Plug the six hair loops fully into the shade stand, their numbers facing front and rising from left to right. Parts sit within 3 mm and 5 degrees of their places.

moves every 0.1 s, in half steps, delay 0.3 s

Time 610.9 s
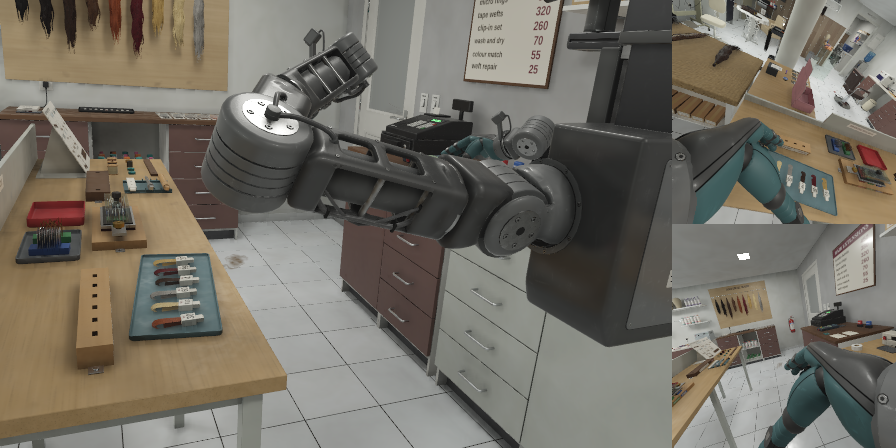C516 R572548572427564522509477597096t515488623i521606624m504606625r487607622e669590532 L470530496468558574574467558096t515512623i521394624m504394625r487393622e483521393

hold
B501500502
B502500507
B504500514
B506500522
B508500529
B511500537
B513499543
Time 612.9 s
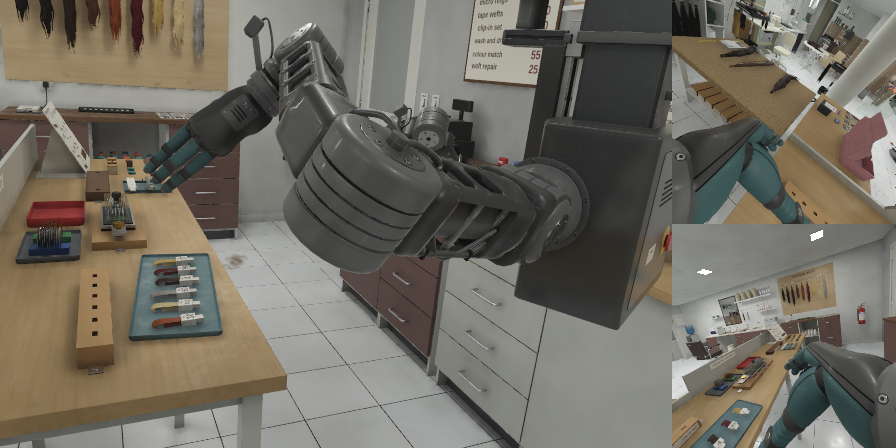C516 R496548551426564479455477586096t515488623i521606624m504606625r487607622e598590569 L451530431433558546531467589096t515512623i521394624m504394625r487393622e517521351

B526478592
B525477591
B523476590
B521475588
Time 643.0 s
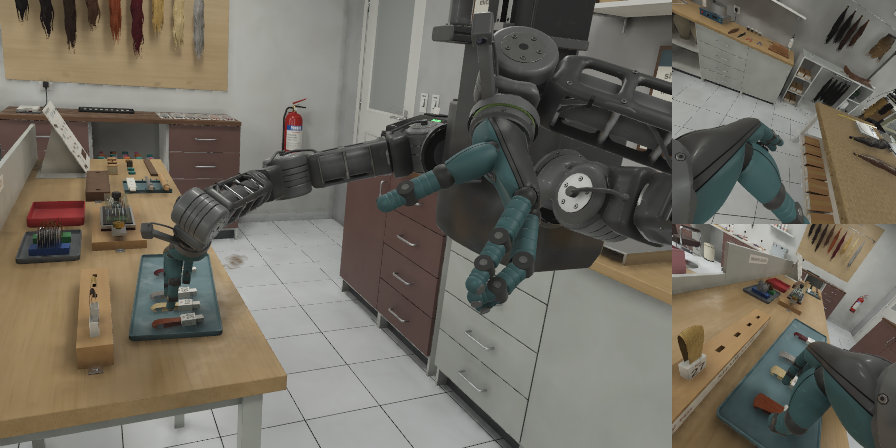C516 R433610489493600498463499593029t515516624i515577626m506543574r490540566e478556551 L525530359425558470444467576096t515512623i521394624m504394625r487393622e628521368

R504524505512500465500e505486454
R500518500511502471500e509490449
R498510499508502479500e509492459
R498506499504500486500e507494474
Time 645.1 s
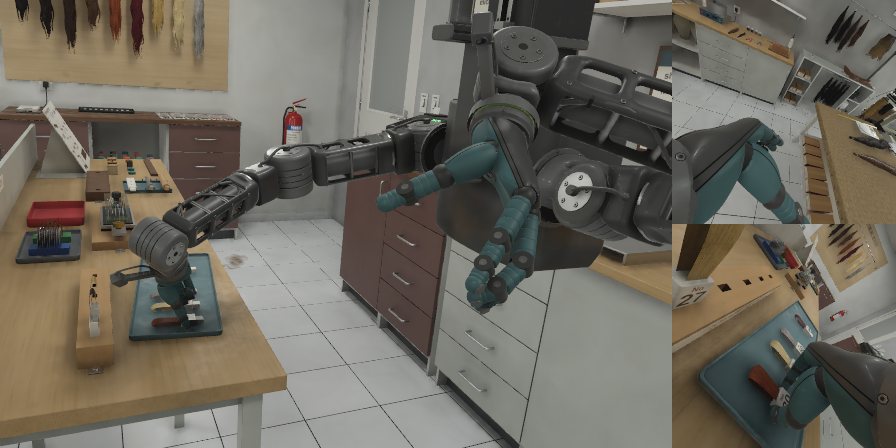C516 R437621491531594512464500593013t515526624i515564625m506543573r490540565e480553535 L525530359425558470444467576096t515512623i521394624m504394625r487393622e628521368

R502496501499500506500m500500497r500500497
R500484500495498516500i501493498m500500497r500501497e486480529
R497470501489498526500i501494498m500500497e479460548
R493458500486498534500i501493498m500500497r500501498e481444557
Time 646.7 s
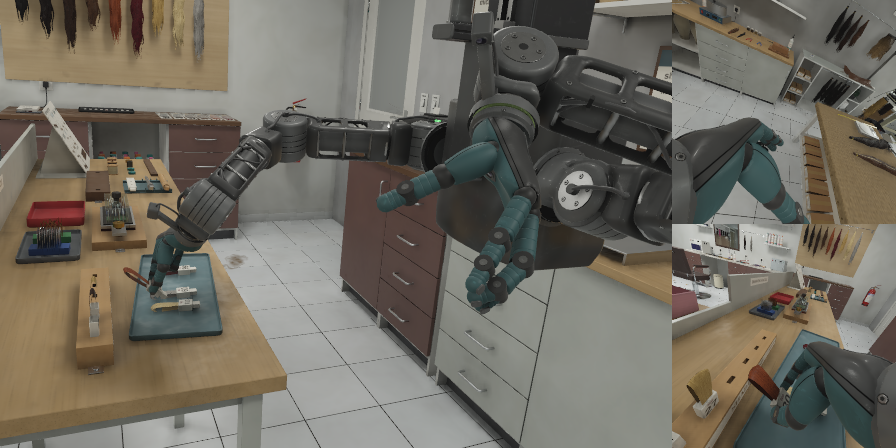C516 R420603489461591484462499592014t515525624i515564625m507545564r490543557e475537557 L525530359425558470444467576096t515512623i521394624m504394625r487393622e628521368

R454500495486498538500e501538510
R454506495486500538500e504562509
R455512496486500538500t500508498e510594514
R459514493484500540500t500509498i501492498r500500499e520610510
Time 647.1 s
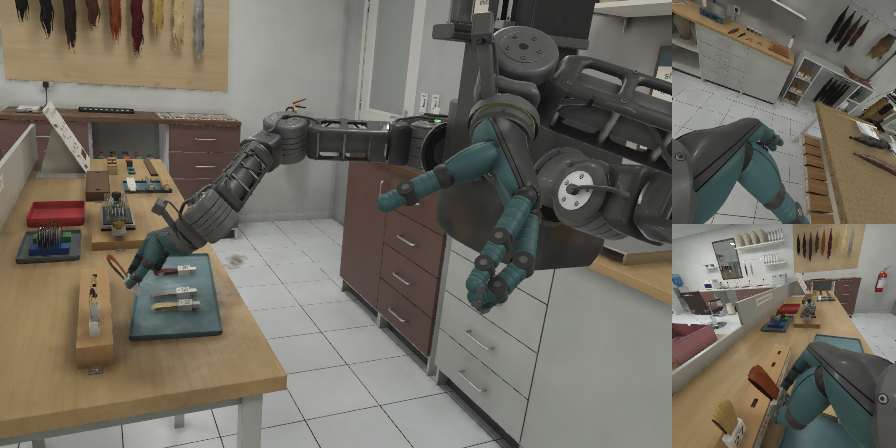C516 R411601488439575475461499592014t515525624i515564625m507545564r490543557e475541558 L525530359425558470444467576096t515512623i521394624m504394625r487393622e628521368

R467524496484498540500t501511497i502490497e531626507
R477524495486498538500t501512497i502488497m500500499e540622504
R485522498488498535500t501513497i502487496e546612498
R491518499490500527500t501515496i502485495e544590494
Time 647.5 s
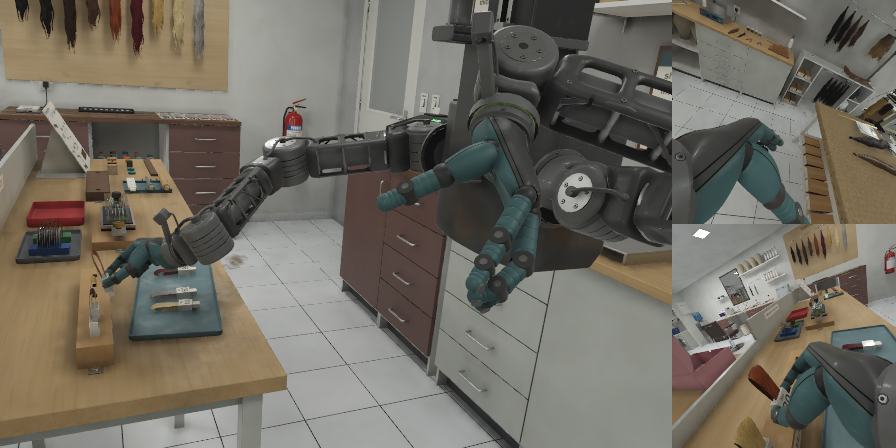C516 R401602486422554468461498592014t515526624i515564625m507545564r490543557e479561560 L525530359425558470444467576096t515512623i521394624m504394625r487393622e628521368

R497510501494500517500r500501499e534562495
R500504500495500511500t502512497i502488497m500501500e519534496
Rt501507498i501493498
Rt501506499i501494499
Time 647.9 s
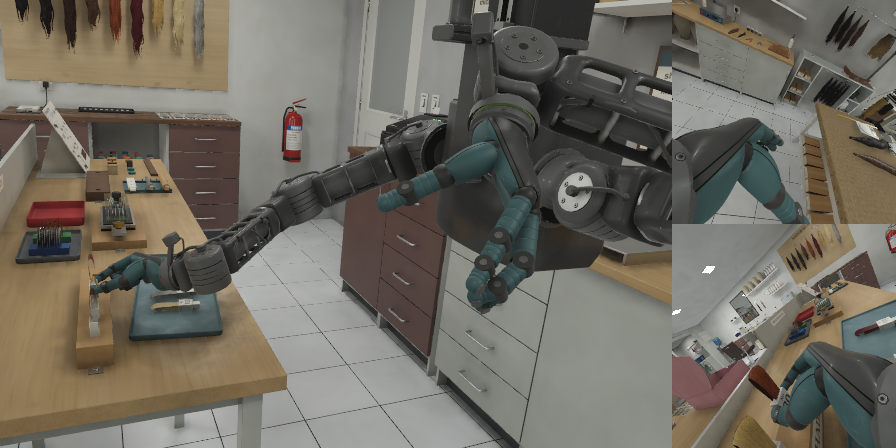C516 R398605485413534464461498592013t515526624i515564625m507545563r490543556e487579560 L525530359425558470444467576096t515512623i521394624m504394625r487393622e628521368

Rm500500501r500499501
hold
Rm500499501
R502502497501500498500
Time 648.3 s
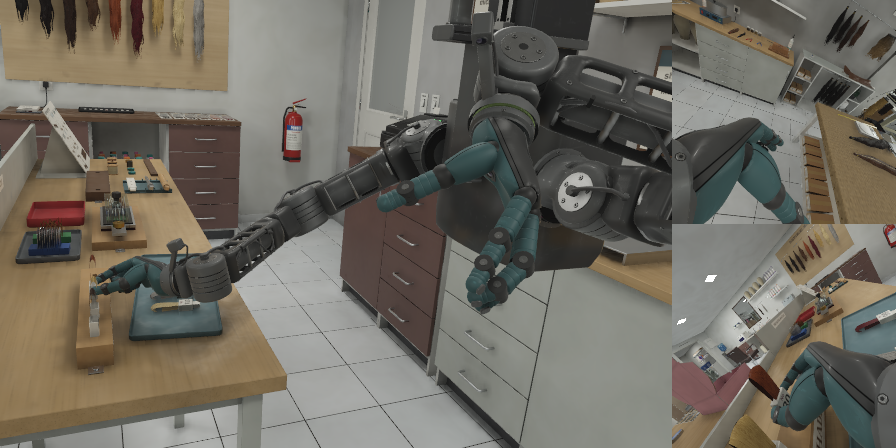C516 R398605485412530463461498592014t515526624i515565625m507545563r490544556e488581559 L525530359425558470444467576096t515512623i521394624m504394625r487393622e628521368

R503504495500502496500e507512493
R502508497e511518490
R501512498e513518494
R502514501e512516496
R502516501e511516497
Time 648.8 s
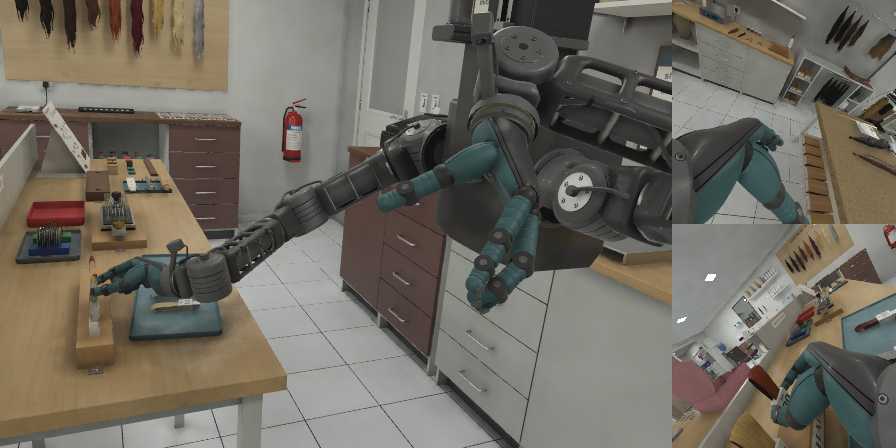C516 R398605485412532464461498592014t515526624i515565626m507544564r490543556e489583558 L525530359425558470444467576096t515512623i521394624m504394625r487393622e628521368

R503514499i501493498e508512498
Rt499509498i501491497
Rt498510498i501490497m500501499
R500506500t499512497i502488497
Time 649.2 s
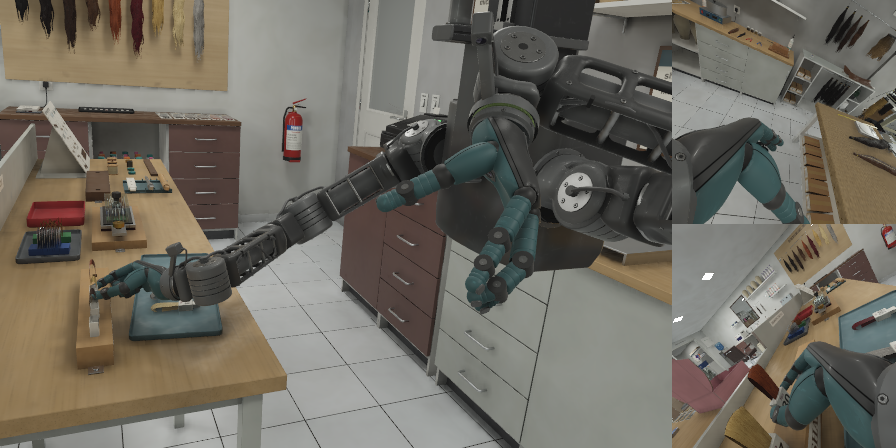C516 R398608485412532464462498592014t516526624i516565626m507544564r490543556e491586558 L525530359425558470444467576096t515512623i521394624m504394625r487393622e628521368

Rt499513496i502487496r500501499
R502510501t499516496i502484495
R503516499
R503522499t499516496e513516494
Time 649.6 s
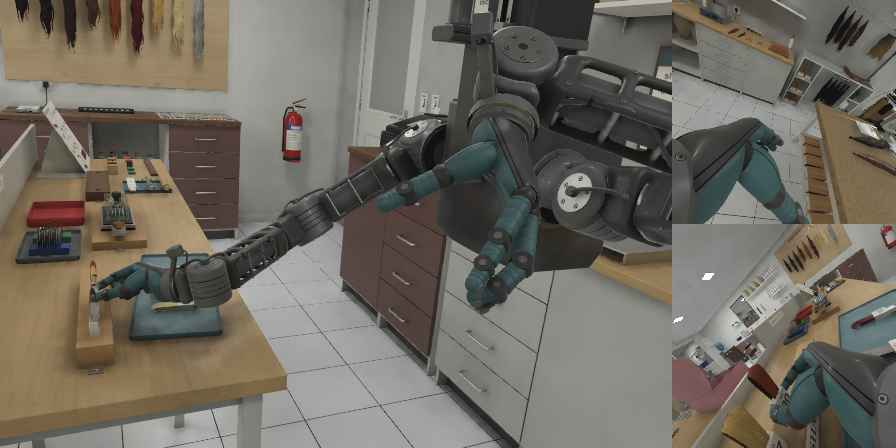C516 R399608485412532464462498592013t517526624i516564625m507545563r490543556e491586557 L525530359425558470444467576096t515512623i521394624m504394625r487393622e628521368

R504528500e516520493
R504530500e518520495
R504524500e513516494
R503512499e512514496
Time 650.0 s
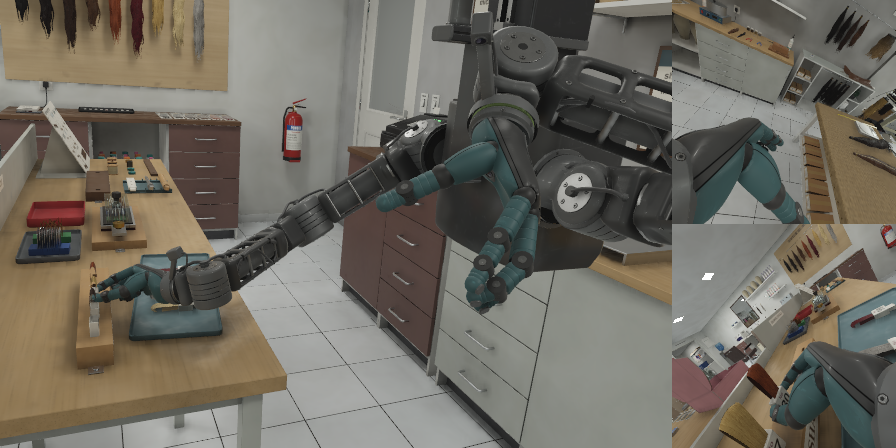C516 R398609485412531464462498592013t517527624i516564625m507545563r490544556e493588557 L525530359425558470444467576096t515512623i521394624m504394625r487393622e628521368

R500498500e515516495
R500494500t496516496e512512496
R500494500e506506499
Re502500501
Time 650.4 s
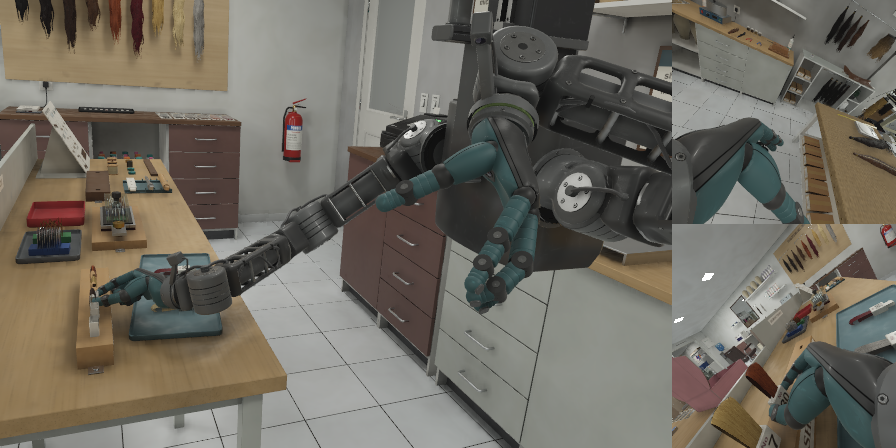C516 R399611485412531464462498592013t518527624i516564625m507545563r490544556e495591556 L525530359425558470444467576096t515512623i521394624m504394625r487393622e628521368

hold
hold
R500502500t499512497i502488497
R500504500t500504499i501496499e508510498
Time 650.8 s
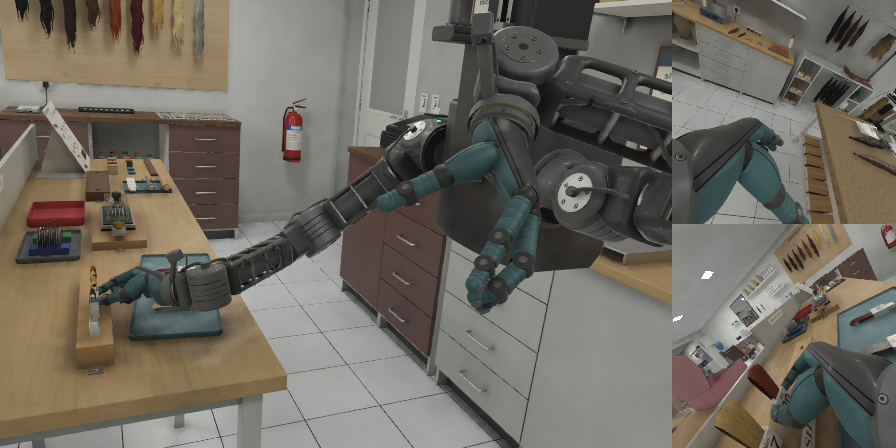C516 R399610485412532464462498592013t515526624i515564625m507545563r490544556e496591555 L525530359425558470444467576096t515512623i521394624m504394625r487393622e628521368

Rt500499500i500501500e512514496
R500504500t500497500i500503500
R502502501503500495500t499495500i500505500
R507498504505500489500t499489500i500512500m500499505r500498504
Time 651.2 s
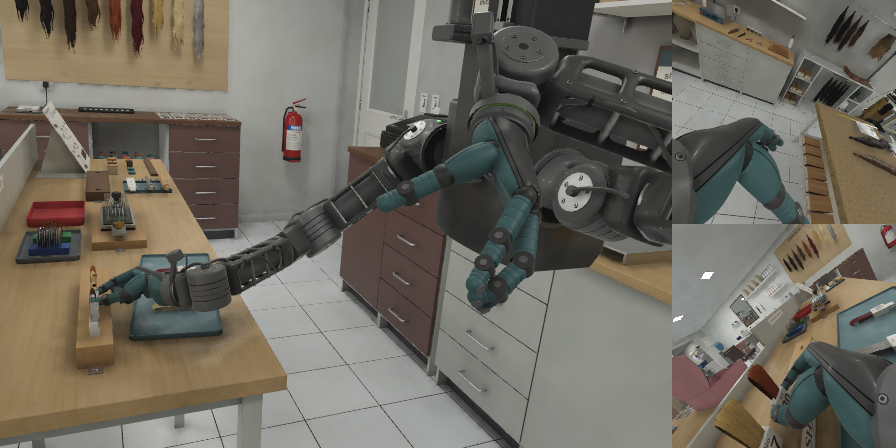C516 R399610485412532464462498592014t516526624i515565626m507545563r490544556e497593555 L525530359425558470444467576096t515512623i521394624m504394625r487393622e628521368

R517490511508500479500t499493500i500510500m500499506r500497506
R526486519511502471500i500506500m499500506r500498507
R532486525512502465500i500501500m499500506r500499506
R534486528512502462500m500499505
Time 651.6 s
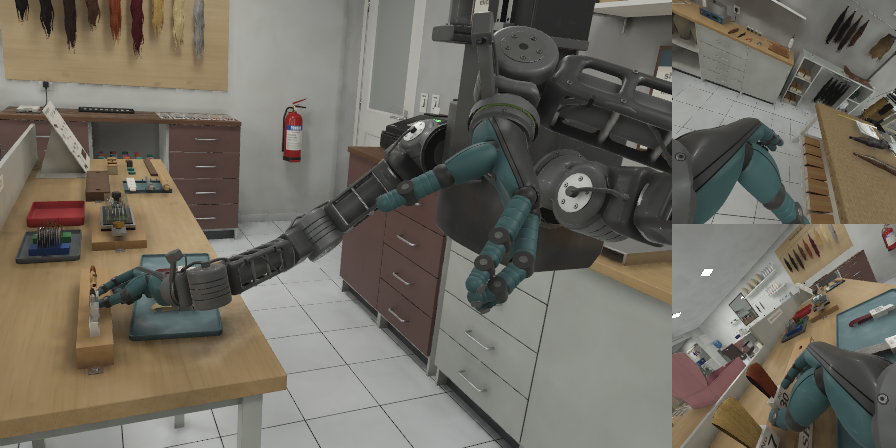C516 R400610485414537465461498592026t515518624i515574626m507544566r490542558e497593556 L525530359425558470444467576096t515512623i521394624m504394625r487393622e628521368

R534488533514502462500t500501500r500500503
R532490536514502462500
R529492537514502462500m500500501
R526494538513502464500
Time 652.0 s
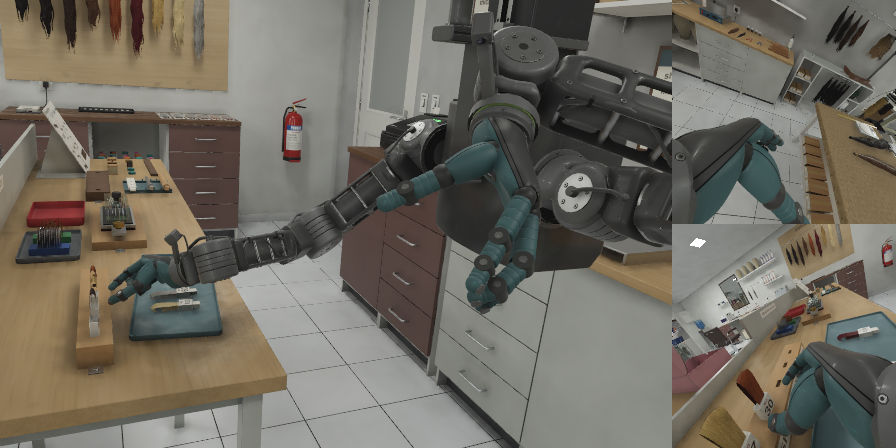C516 R406608491425559470462500593029t515516624i515577626m506544573r490540565e497593559 L525530359425558470444467576096t515512623i521394624m504394625r487393622e628521368

R524494541513502464500
R521496542514502462500
R521498542514502462500e484480507
R521498534513502464500e474466515
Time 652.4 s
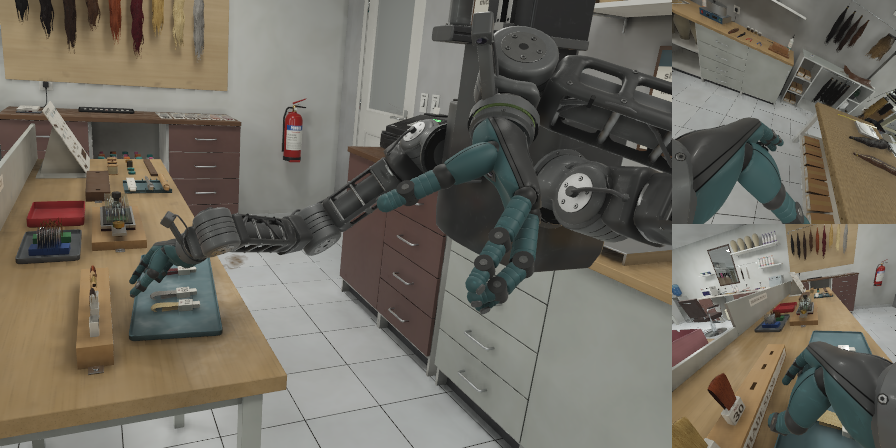C516 R413608499443579478463500593028t515517624i515577626m506543574r490541566e495591561 L525530359425558470444467576096t515512623i521394624m504394625r487393622e628521368

R518498528510500469500e447420543
R513500532511502471500e437394555
R508502540510504473500e450402546
R513510539510504469500e465418530
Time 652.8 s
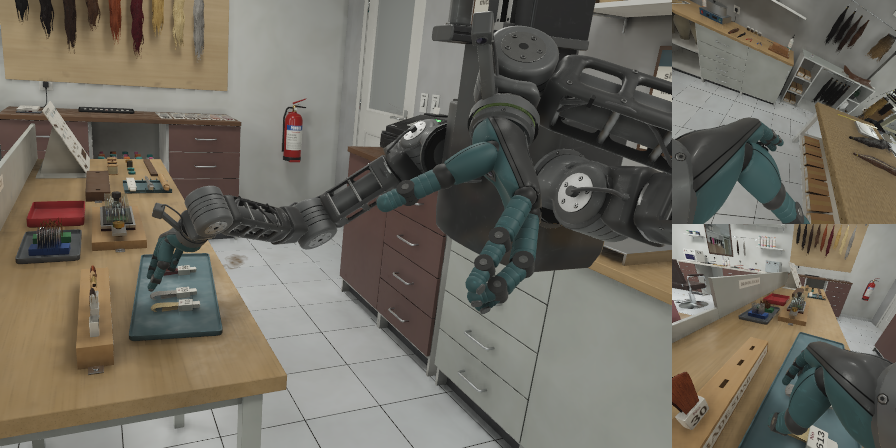C516 R418608506465592486464500593028t515517624i515577626m506543574r490541566e490584565 L525530359425558470444467576096t515512623i521394624m504394625r487393622e628521368

R517512537511502464500e472424518
R515514540513502461500e478432510
R512516538513502461500e482446498
R509522531513502461500e485458483
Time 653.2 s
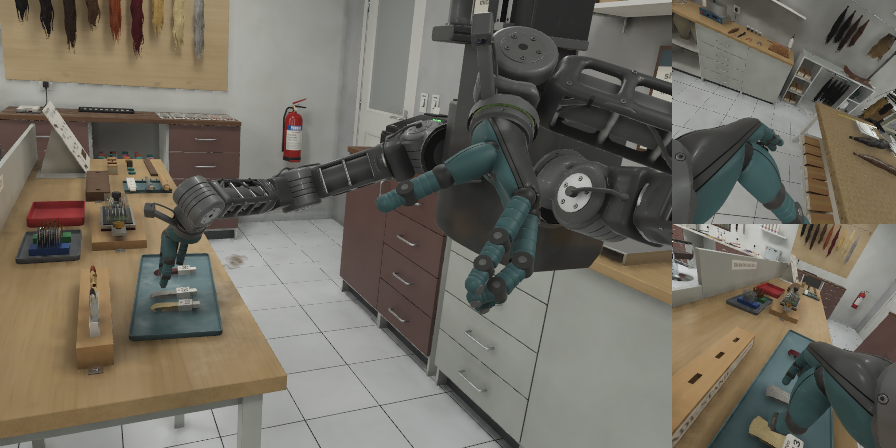C516 R422610514483598494466500594028t515517624i515577626m506543574r490541566e481565572 L525530359425558470444467576096t515512623i521394624m504394625r487393622e628521368

R505524522513502464500e488468471
R503522511512502465500e489472458
R500518504511500471500e489478453
R497510501507500478500e492484460
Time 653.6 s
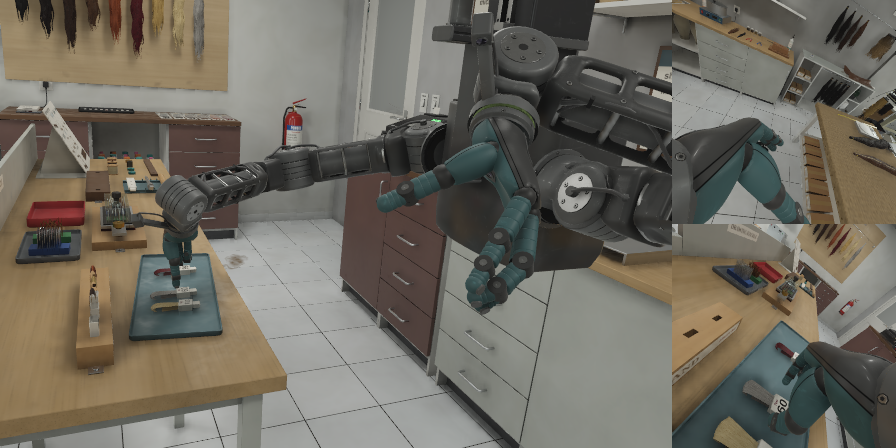C516 R425613522510599504467500594028t515517624i515577626m506543574r490541566e478556570 L525530359425558470444467576096t515512623i521394624m504394625r487393622e628521368

R497506501504500486500e497490475
hold
hold
hold
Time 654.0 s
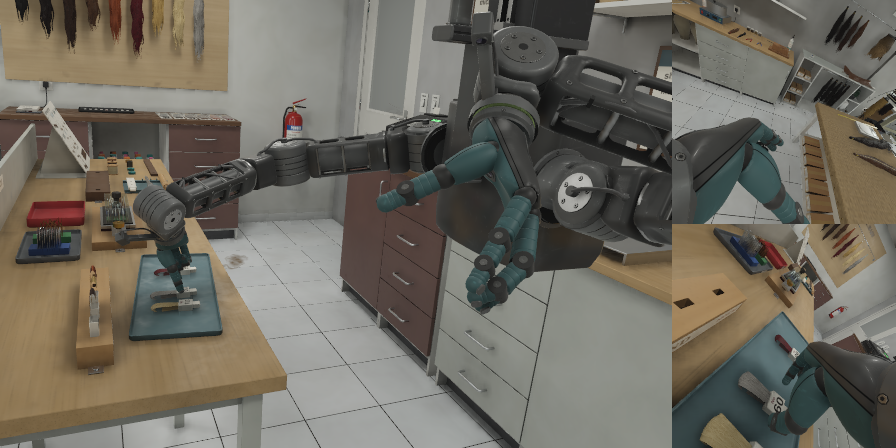C516 R425616523528595510468499595028t515517624i515577626m506543574r490541566e477553563 L525530359425558470444467576096t515512623i521394624m504394625r487393622e628521368

R501504498t500505500i500495500
R502510497501500498500e500498493
R502516497i500494500e499496490
R499516497t500504500i500494500e499494490
R500514500500498500500t500504500i500494500e497494493
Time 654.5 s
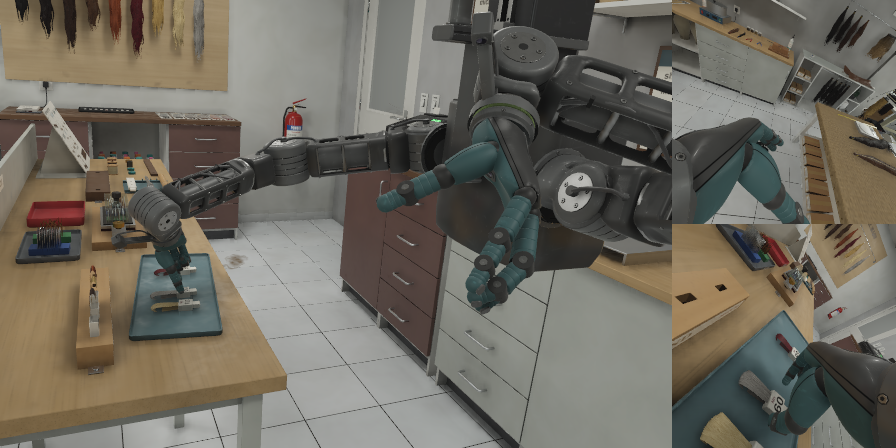C516 R425617523530595511468500595025t515519624i515574626m506543574r490541566e477553562 L525530359425558470444467576096t515512623i521394624m504394625r487393622e628521368

R501512498t500504500i500494500e497494493
R501510498t500504500i500494500e497494493
R500506500500500500500t500504500i500494500e497492493
R500502500t500503499i500495498
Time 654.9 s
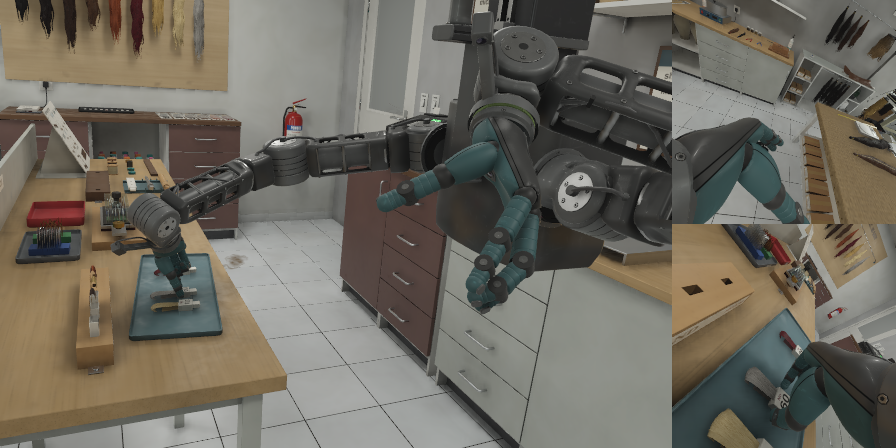C516 R426620523531595512467499594015t515525624i515567626m506543574r490541566e476551560 L525530359425558470444467576096t515512623i521394624m504394625r487393622e628521368

Rt501509498i501490497m500500498r500500498
Rt502516496i503485495m500500497r500500497
Rm500500497r500500497
Rt502517495i503484495m500500497r500500497
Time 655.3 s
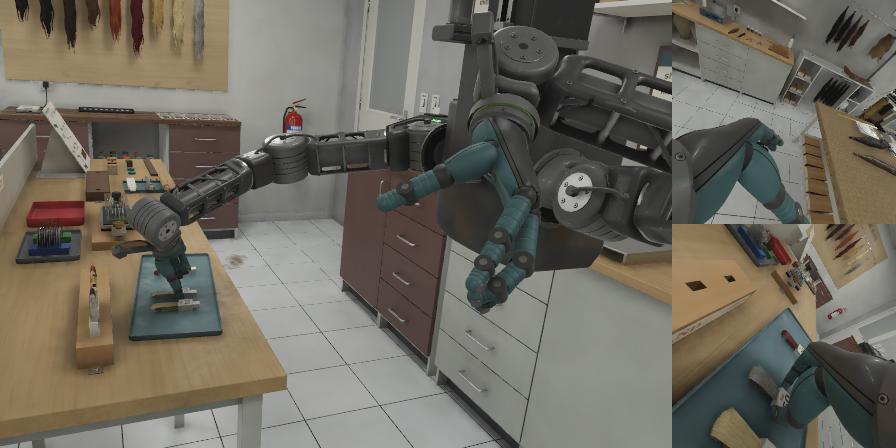C516 R426621522531595512467499594014t515525624i515564626m506543574r490541566e476550559 L525530359425558470444467576096t515512623i521394624m504394625r487393622e628521368

R500498500499500502500i502484495m500500497r500500497
R502496501497500508500t502516496m500500497r500500497
R500484500495500516500m500500497r500501497
R498470499491500525500
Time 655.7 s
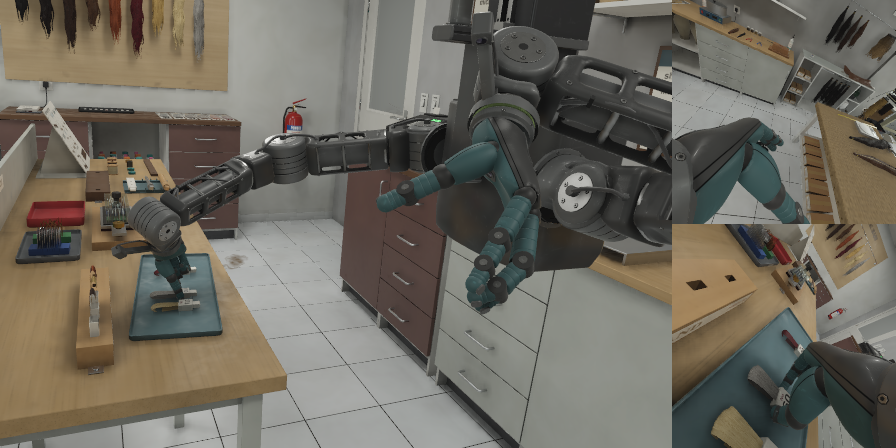C516 R426621522531595512467499594012t515526624i516564625m507544570r490541562e476550560 L525530359425558470444467576096t515512623i521394624m504394625r487393622e628521368

R494458494488498535500m500500497r500501497
R489454491486498538500
R483456485486498538500m500500497r500501498
R479460480487498536500
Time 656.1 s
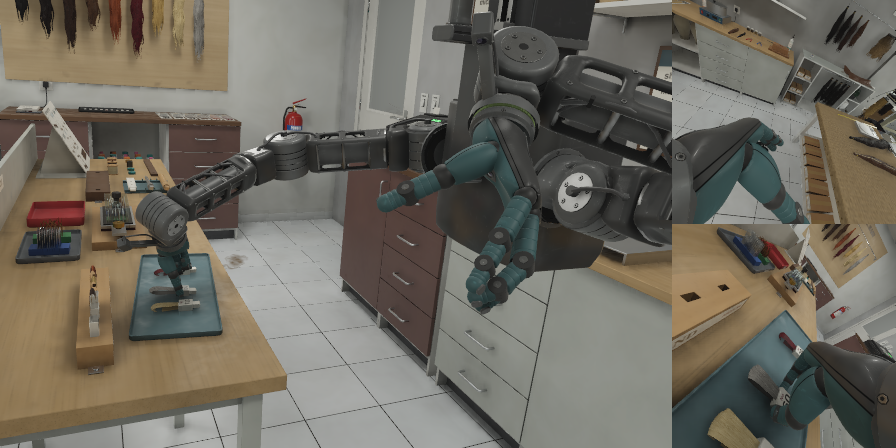C516 R425617522518598507467499594012t515526624i515564625m507544567r490542559e476547568 L525530359425558470444467576096t515512623i521394624m504394625r487393622e628521368

R476466478486498538500
R474470477486498538500m500501499r500501499e503486518
R471474475486498538500
R469476471486498538500
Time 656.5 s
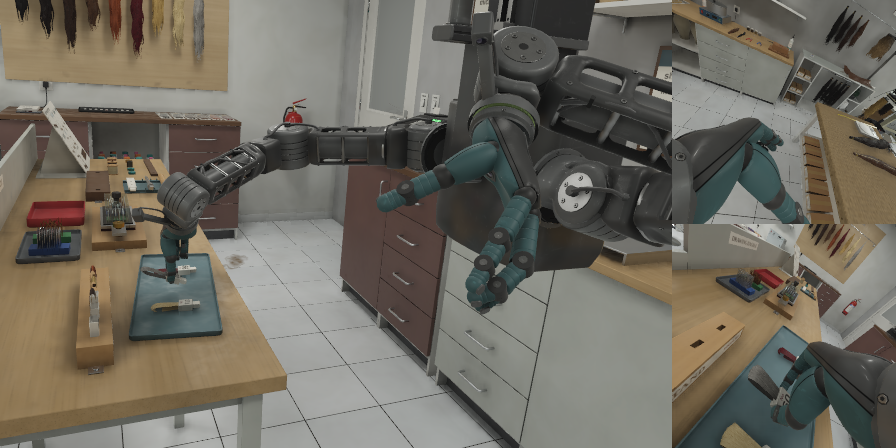C516 R421609518492600498465499594013t515526624i515564625m507544564r490543556e477544574 L525530359425558470444467576096t515512623i521394624m504394625r487393622e628521368

R468484473486498538500
R467486474486498538500
R465490473486498538500
R464492470487500539500e499506490
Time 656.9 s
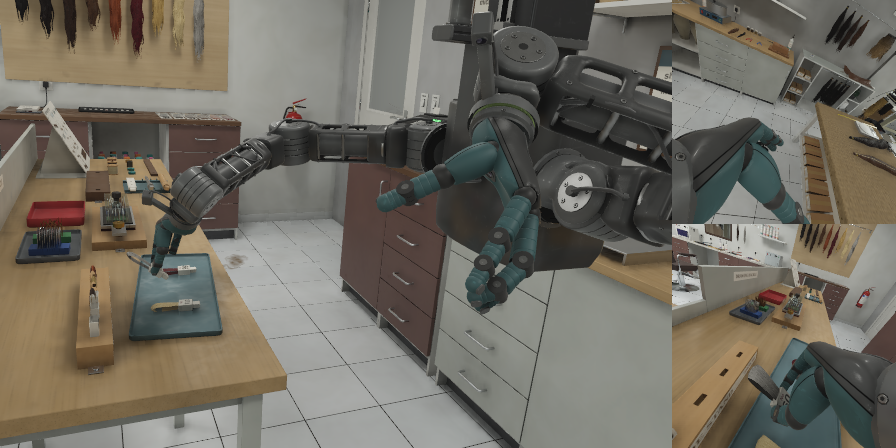C516 R414603513466593487464500593013t515526624i515564625m507545563r490544555e477543576 L525530359425558470444467576096t515512623i521394624m504394625r487393622e628521368

R464496470487500539500
R464500470486498538500e499526483
R463506472486498538500e505548489
R464512475486498538500e509566486
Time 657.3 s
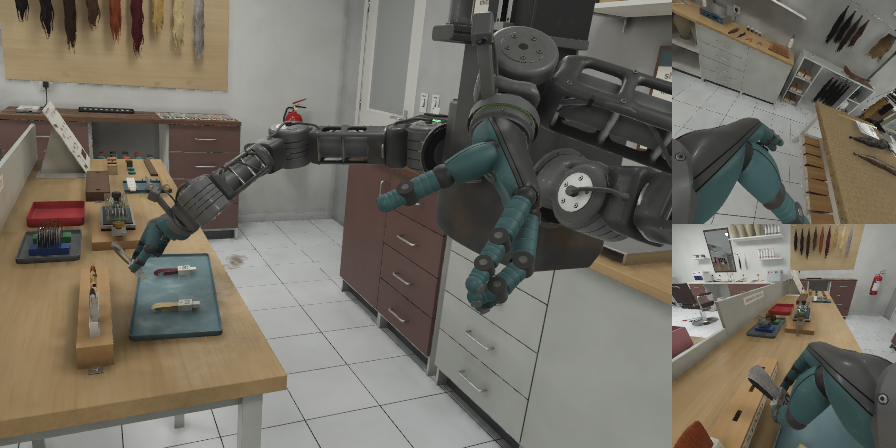C516 R406601507443579478463499593013t515526624i515564625m507545563r490544555e477545574 L525530359425558470444467576096t515512623i521394624m504394625r487393622e628521368

R465516476487498539500e513570487
R470520481487498539500e522590488
R478522486486498538500e534606491
R488522493488498535500e545612493
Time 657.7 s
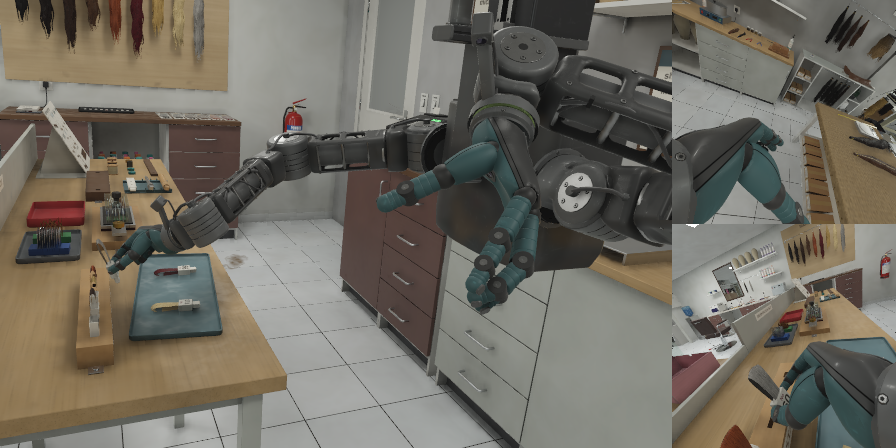C516 R398601501425559470462499593013t515526624i515564625m507545563r490544555e478556571 L525530359425558470444467576096t515512623i521394624m504394625r487393622e628521368

R494516499490498527500e544592494
R496510502494500520500e534564495
R496504502497500512500e519536496
hold
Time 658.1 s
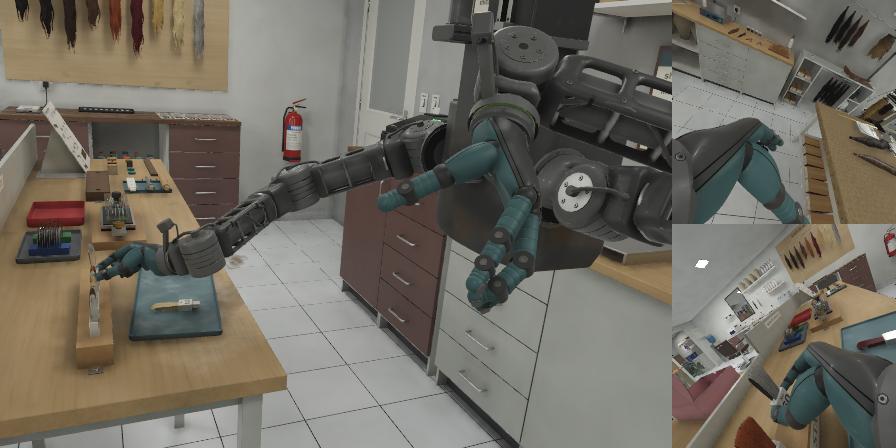C516 R393604497414536465461498592013t515526624i515564625m507545563r490544555e486576569 L525530359425558470444467576096t515512623i521394624m504394625r487393622e628521368

hold
hold
R503500499499498497500t502517495i503483494
R504502498500498493500e508508503
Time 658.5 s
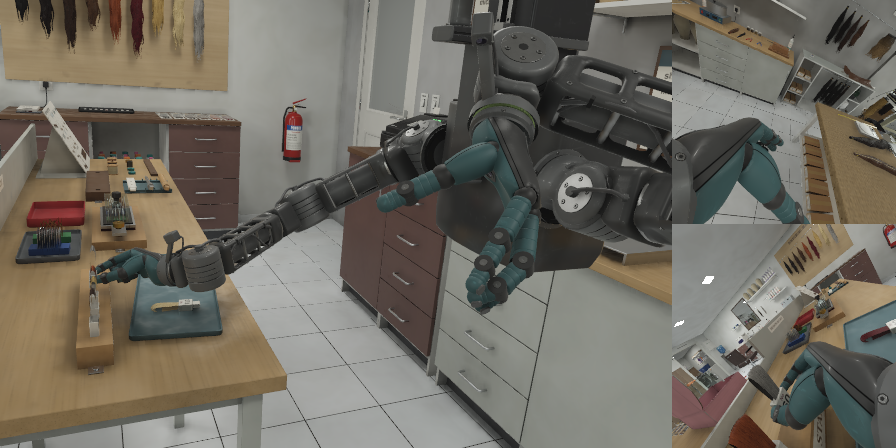C516 R393605498412530464461497592013t515526624i515564625m507545563r490544555e488581568 L525530359425558470444467576096t515512623i521394624m504394625r487393622e628521368

R503508499
R501512498499500497500e512518496
R500514500e510518495
R501512498e512518496
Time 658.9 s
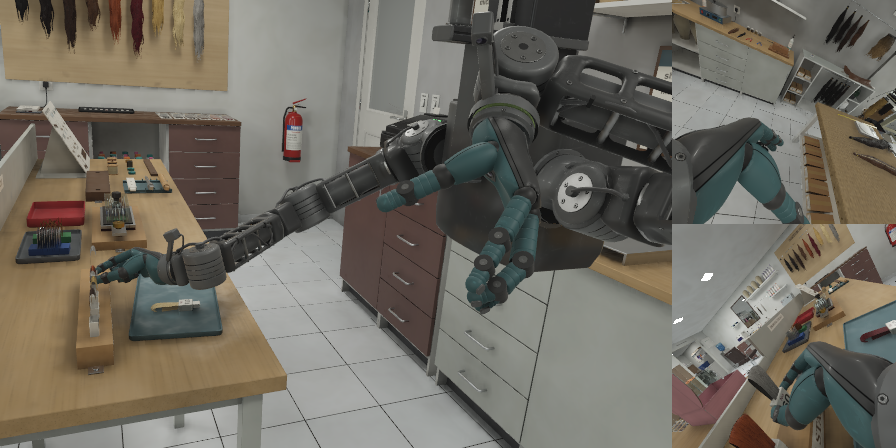C516 R393606497413532463461499592013t515526624i516564625m507545563r490544555e489582569 L525530359425558470444467576096t515512623i521394624m504394625r487393622e628521368

R502510501e509514496
R502514501e512516496
R502516501e512516496
R503522499e513518494
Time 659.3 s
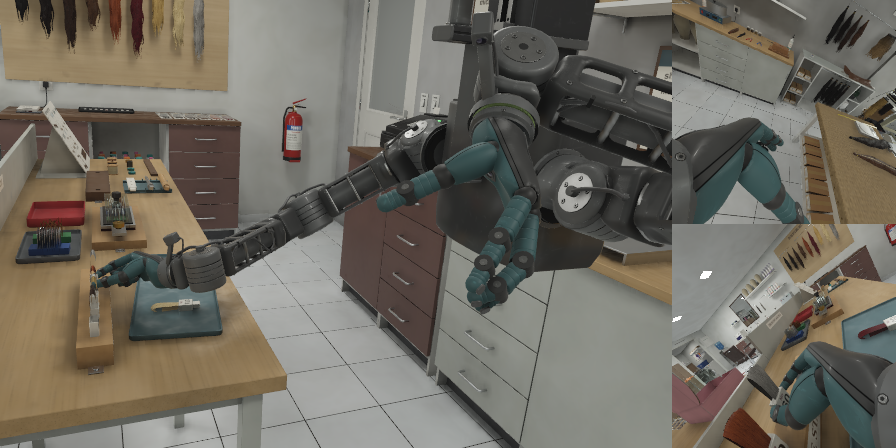C516 R393608497413532463461499592013t516526624i516564625m507545563r490544555e491585568 L525530359425558470444467576096t515512623i521394624m504394625r487393622e628521368

R504524500e513518494
R506528499t498517495e514518492
R506524499e513516491
Re511514493
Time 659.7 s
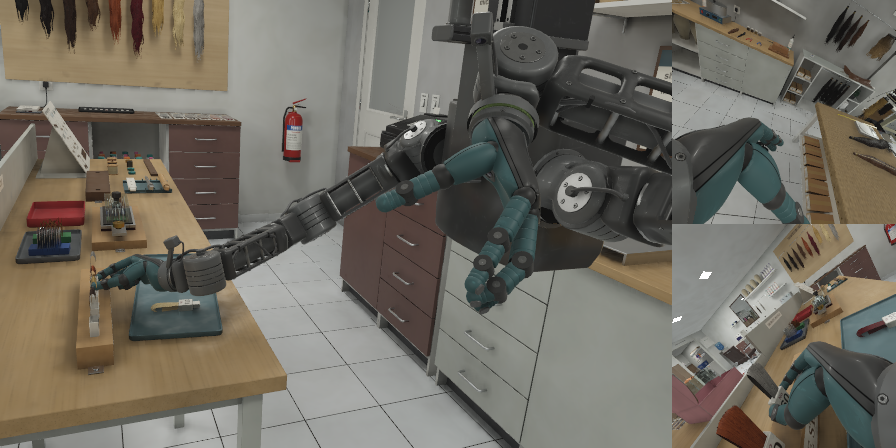C516 R393609498413531463461499592013t519527624i517564625m507545563r490544555e494589567 L525530359425558470444467576096t515512623i521394624m504394625r487393622e628521368

R501504498e511514493
R498494499e513514491
R498492499e509510494
hold
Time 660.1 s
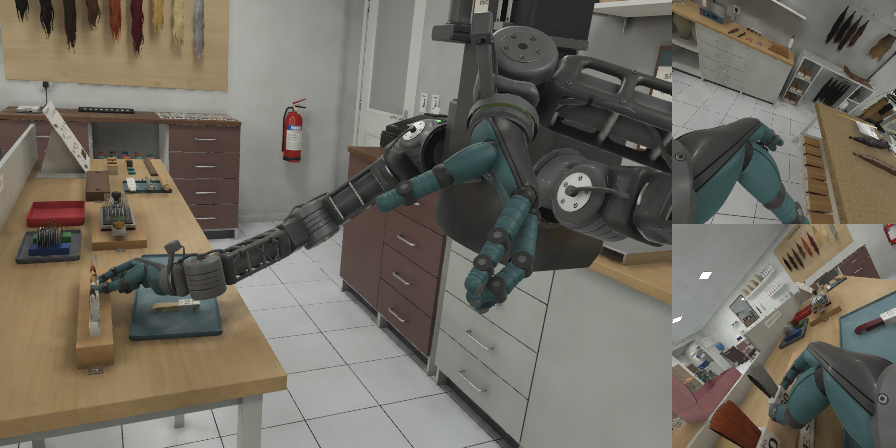C516 R393610497413531463461499592013t518527624i517564625m507545563r490544555e496591566 L525530359425558470444467576096t515512623i521394624m504394625r487393622e628521368

hold
hold
hold
R500500500t500513497i501487496
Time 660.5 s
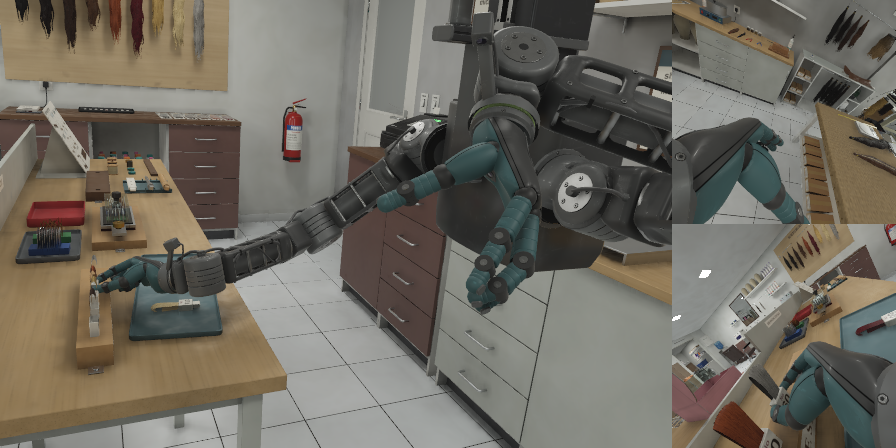C516 R393610497413532463461499592013t516526624i516564625m507545563r490544555e497593565 L525530359425558470444467576096t515512623i521394624m504394625r487393622e628521368

R500502500t500504499i500496499e508508495
R500504500t500499500i500501500e511514493
R500504500501500498500t501497500i501503500e511514493
R503502502501500494500t500495500i501505500e506506499
R508498505505500489500t499490500i500512500m500499505r500498504e502500504
R519490514508502479500t499493500i499510500m500498507r500497506
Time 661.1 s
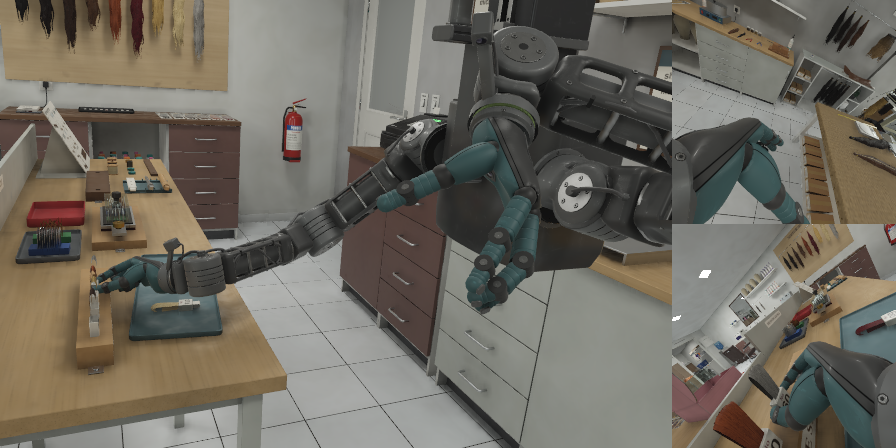C516 R393610497413532463461499592016t516524624i516566625m507545563r490544555e498594564 L525530359425558470444467576096t515512623i521394624m504394625r487393622e628521368

R527488524511502471500t500497500i499506500m500498507r500498507
R533486535512502465500m499500506r500499506
R532486544513502461500
R529486549513502461500m500501503r500500503
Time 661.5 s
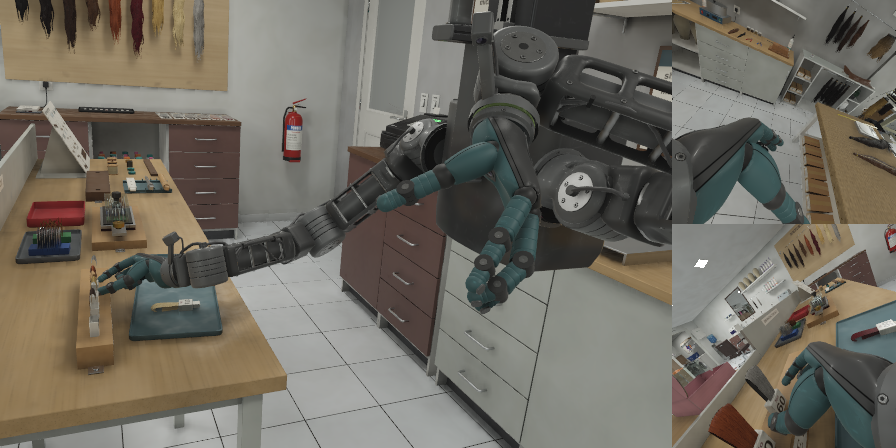C516 R397609500418545466461500592028t515516624i515577625m507543570r490541561e499594566 L525530359425558470444467576096t515512623i521394624m504394625r487393622e628521368

R526490549513502461500e489484526
R524492553514502462500r500500501e485480524
R521492553514502462500
R518494554514502462500
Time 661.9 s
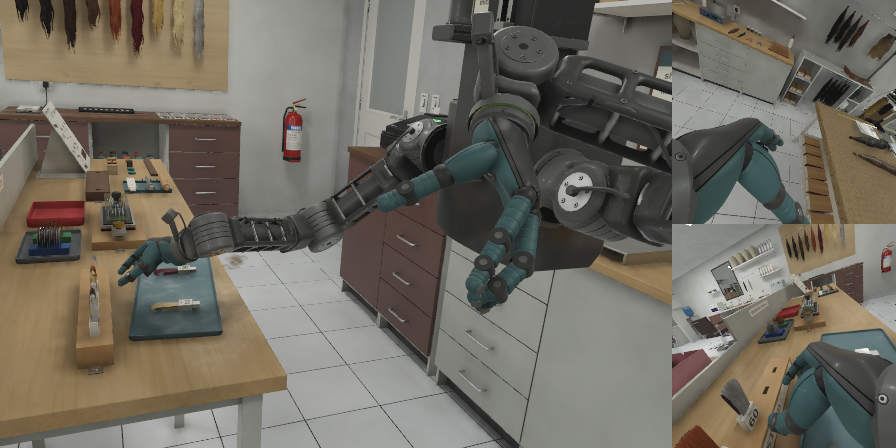C516 R403608510432568472463501593028t515517624i515577625m506544574r490541566e498593571 L525530359425558470444467576096t515512623i521394624m504394625r487393622e628521368

R516496553513504461500
R514498553513504461500e483474513
R513500555514502462500e479468515
R512500557514502462500e480470513
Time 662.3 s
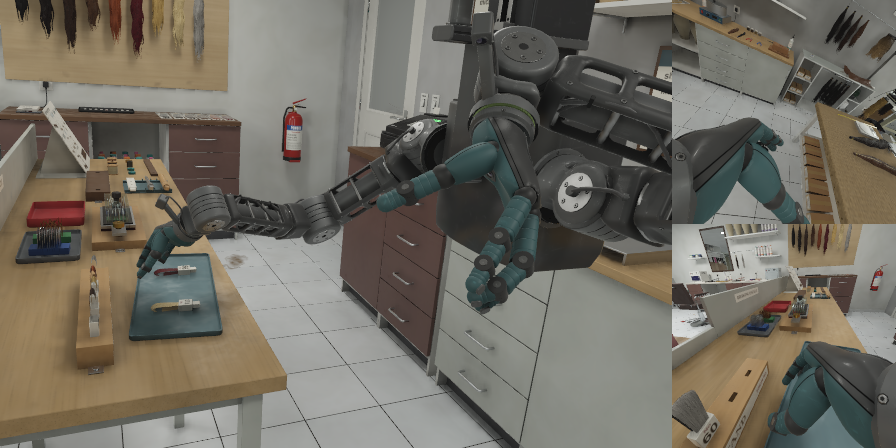C516 R408607521452586480465502593028t515517624i515577625m506544574r490540566e495589575 L525530359425558470444467576096t515512623i521394624m504394625r487393622e628521368

R512504557514502462500
R510504551513502461500e476458516
R509504550514502462500e463420536
R505506555513502464500e460404541
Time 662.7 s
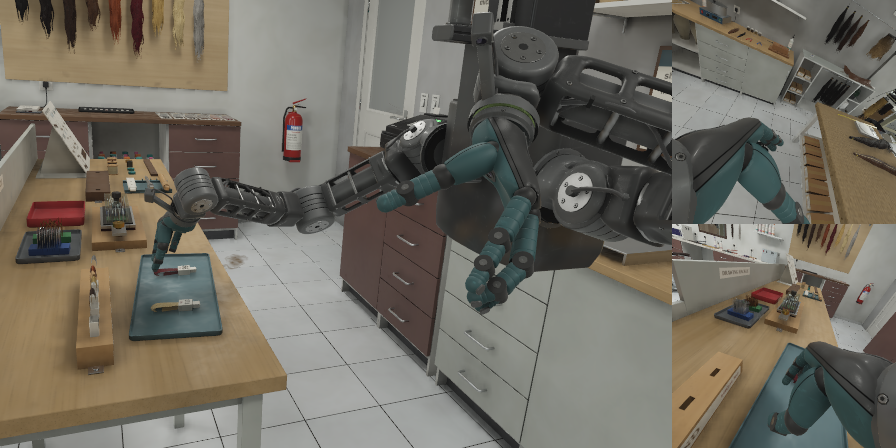C516 R411608532476597490467502594028t515517624i515577625m506544574r490540566e492584578 L525530359425558470444467576096t515512623i521394624m504394625r487393622e628521368

R508510559514504462500e468408532
R508516555513504461500e474424512
R506516551513504461500e478438498
R503520544513502461500e479454480
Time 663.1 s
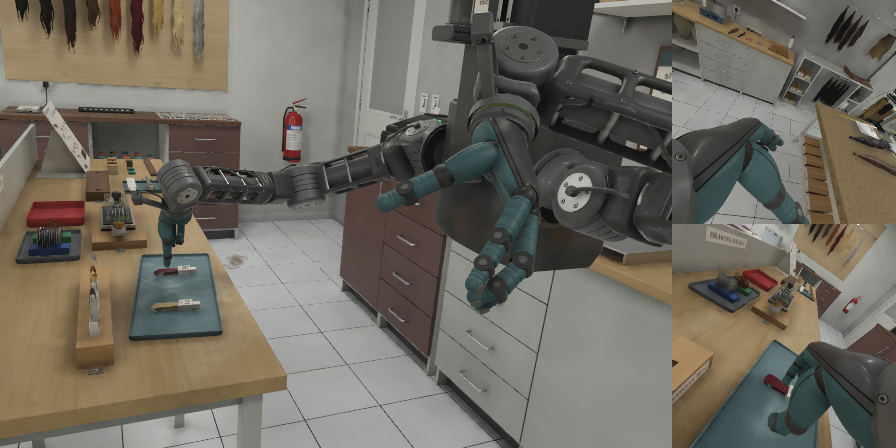C516 R414610544502600500468501595028t515517624i515577625m506544574r490540566e485567584 L525530359425558470444467576096t515512623i521394624m504394625r487393622e628521368

R503524533512502462500e481462467
R500524519512502465500e479472447
R498520511512502470500e482482439
R498512503507500478500e488490452
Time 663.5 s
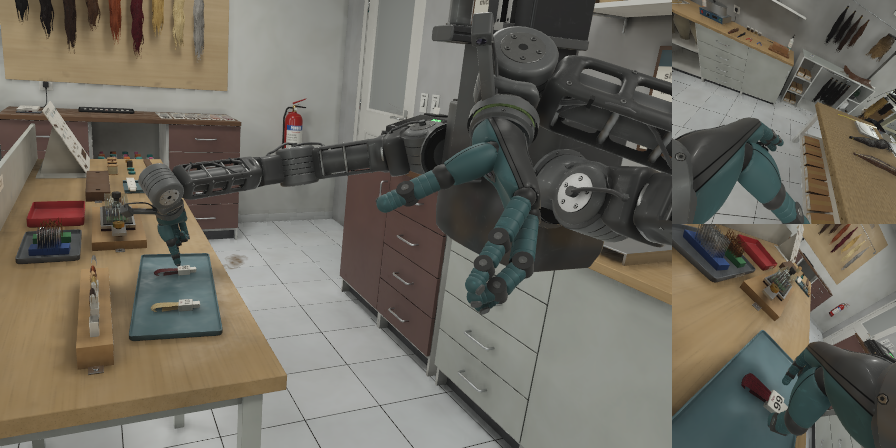C516 R416614553529595509471500596028t515517624i515577625m506544574r490540566e481557581 L525530359425558470444467576096t515512623i521394624m504394625r487393622e628521368

R499508502504500486500e492494467
hold
hold
hold
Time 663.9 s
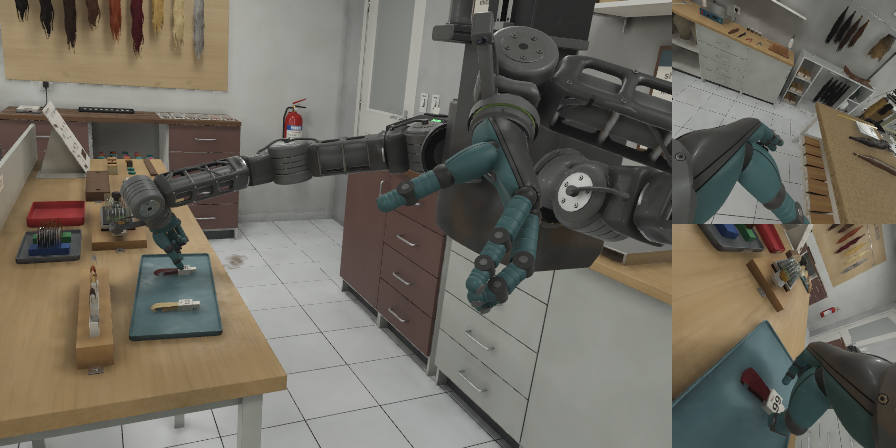C516 R416616555545588514471499596028t515517624i515577625m506544574r490540566e478554571 L525530359425558470444467576096t515512623i521394624m504394625r487393622e628521368

hold
R499504497t500505500i500495500
R500510496501500498500
R502514497501498498500i500495500
R502516497t500504500i500495500
